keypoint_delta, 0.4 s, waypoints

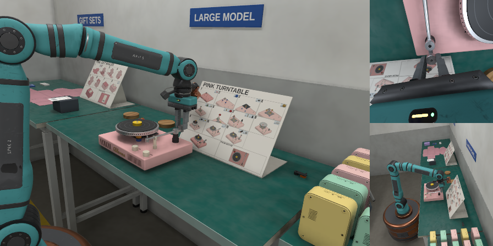R -2 345 1049, 0 100 0, -79 0 61, 25. Base. Camera 460, 1 30 95, 100 -3 0

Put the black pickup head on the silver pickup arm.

R501496500509501492489501508 B500500500
